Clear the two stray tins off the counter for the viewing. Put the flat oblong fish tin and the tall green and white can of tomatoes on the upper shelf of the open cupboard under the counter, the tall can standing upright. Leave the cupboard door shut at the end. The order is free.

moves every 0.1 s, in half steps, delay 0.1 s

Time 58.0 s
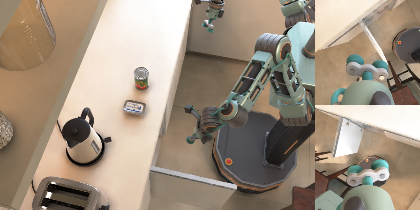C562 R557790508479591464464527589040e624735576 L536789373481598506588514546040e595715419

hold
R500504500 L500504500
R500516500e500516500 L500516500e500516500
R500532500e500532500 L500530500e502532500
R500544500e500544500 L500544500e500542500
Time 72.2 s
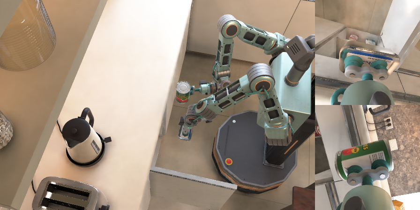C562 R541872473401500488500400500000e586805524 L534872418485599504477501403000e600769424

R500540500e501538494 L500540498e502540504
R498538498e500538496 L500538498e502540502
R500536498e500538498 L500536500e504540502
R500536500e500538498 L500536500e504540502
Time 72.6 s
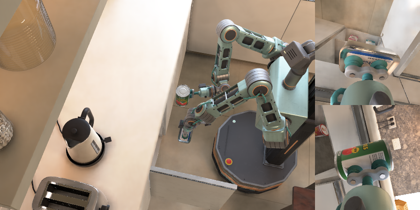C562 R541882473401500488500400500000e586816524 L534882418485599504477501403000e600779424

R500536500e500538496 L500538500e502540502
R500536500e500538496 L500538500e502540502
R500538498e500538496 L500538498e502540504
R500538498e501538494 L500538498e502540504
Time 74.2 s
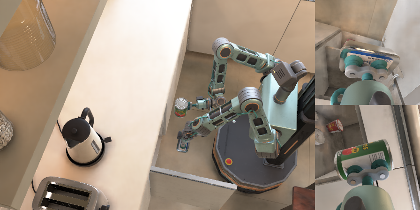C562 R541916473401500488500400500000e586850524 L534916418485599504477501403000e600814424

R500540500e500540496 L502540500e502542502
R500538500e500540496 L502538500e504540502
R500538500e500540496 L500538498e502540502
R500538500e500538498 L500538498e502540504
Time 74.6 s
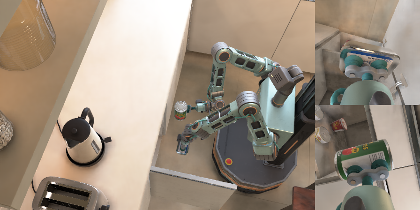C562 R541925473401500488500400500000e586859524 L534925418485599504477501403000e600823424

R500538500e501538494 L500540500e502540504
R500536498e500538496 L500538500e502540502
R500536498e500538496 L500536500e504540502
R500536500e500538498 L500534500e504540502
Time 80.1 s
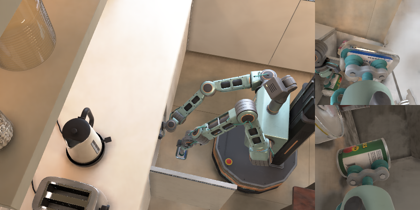C562 R476971469400501501499400500040e579939523 L534942418477597503478498402000e604839426

R592484490501502492500 L496498502498496534500e523488491
R602482490499502490500 L496498502498496536500e521492492
R606482490499502488500 L494500503498496536500e515494496
R603480500500504486500 L493506511498496532500e502500500
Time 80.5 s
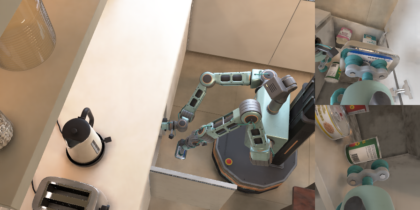C562 R496968467400508502492400501040e579932535 L532942418455589501482492402000e607837423

R595478515498504482500 L489516525499498528500e487508507
R584480538498504480500 L481530542499498522500e468518514
R576480557499506478500 L475542560500498518500e451528521
R566478574499506474500 L471554575501500512500e435538521
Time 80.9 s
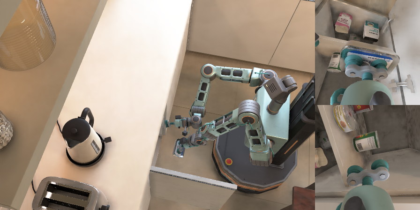C562 R516963472403522504478402502040e584936551 L529947425440580500485489402000e601840425

R558476587497506473500 L470560583501500510500e427548524
R557476595497506473500 L468562587501498508500e428558532
R557478597499506474500 L466562587501498508500e433564539
R553482595501508476500 L464560582501500506500e436568533
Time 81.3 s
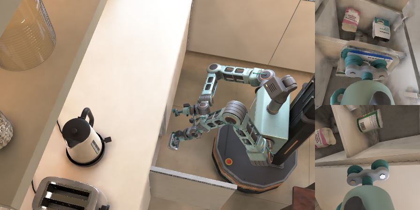C562 R529958490410542507458409505040e605970559 L522960443436576501486489402000e585852430

R546484586501508478500e558576470 L461556580e437568521
R537486567500506482500e532536486 L450546569498500500500e442564511
R527492547499504488500e512508503 L439534559497498494500e456558515
R515496526501504492500e500494514 L430520550497498488500e468550514
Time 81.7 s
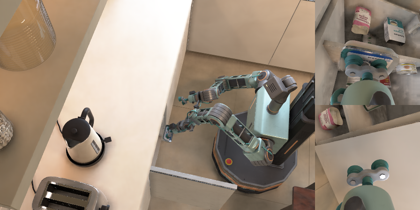C562 R538955505417555509446416506040e613982554 L513970458435576501486489402000e575863432

R507498511e494488513 L424512544496500483500e472548515
Re495492509 L421508537494500481500e472552515
L424508533494500481500e474560519
L436510529496500483500e477560522
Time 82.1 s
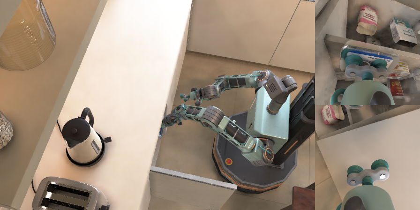C562 R540954509419557510443418507040e613980556 L495973468448585498485488402000e566878436

L451512521495500487500
L469512510497500492500
L483514506499500494530
L494512503
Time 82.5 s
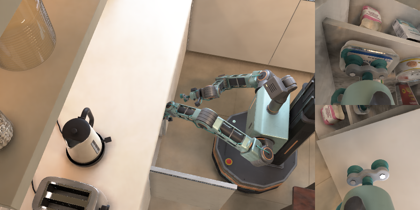C562 R540954509419557510443418507040e613980556 L486976472458591496483488402000e563887439

L498512500
hold
L502502500499500506500
R500498500 L512494497501500510500
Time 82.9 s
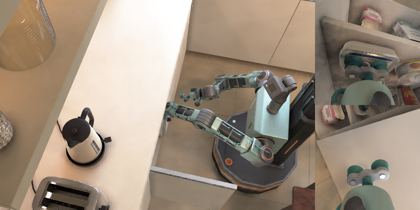C562 R540954509419557510443418507040e613980556 L485977472458591496483488402040e563888439

L523490495502500514500
L536482488506500521500
L546474481507500527500
L554466472509502527500
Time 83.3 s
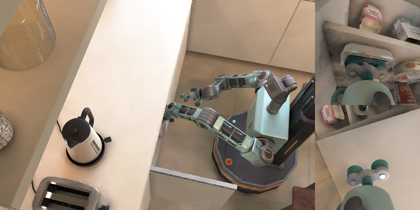C562 R540954509419557510443418507040e613980556 L491974470447585498484488402040e567877437

L557460462509502525500
L556456448510504519500
L554452438509506511500
L551450427510508503500
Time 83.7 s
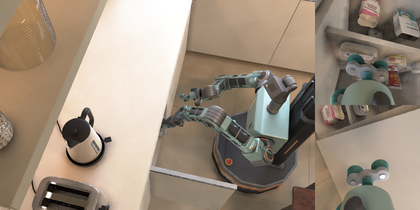C562 R540954509419557510443418507040e613980556 L502967463434575504484492402040e572866431

L549448425508508499500
L542456434506506497500
L532466449506506497500
L518478466
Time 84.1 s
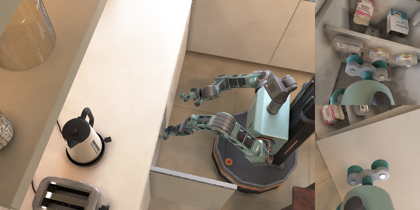C562 R540954509419557510443418507040e613980556 L513956446434574513479498402040e579850411

L510488481502502498500
L503496492
hold
hold
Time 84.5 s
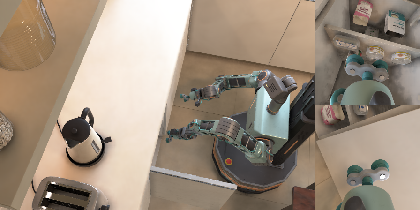C562 R540954509419557510443418507040e613980556 L516953443435574516477500403040e581849407

hold
L499490490
L499478478500502500500
L498462462502506502500
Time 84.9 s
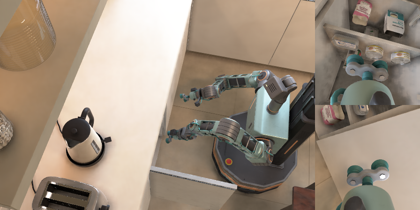C562 R540954509419557510443418507040e613980556 L515952441435574516477500403040e581848406

L496450447502508504500
L494436433502508504500
L493428425502508504500
L493424419502510504500
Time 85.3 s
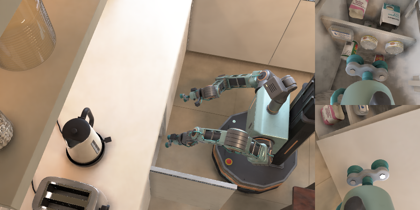C562 R540954509419557510443418507040e613980556 L514938427433572521471501404040e591842386

L493426421502510502500
L493440437502508502500
L495454453500506502500
L494462461500504502500e530506449
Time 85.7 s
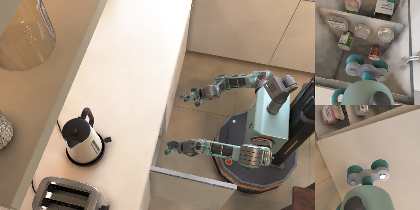C562 R540954509419557510443418507040e613980556 L513925413434570526464501407040e603841369

L494462461502504502500e511550389
L495458455502506502500e497602335
L495450443502506502500e496622346
L495442439500506504500e499612385
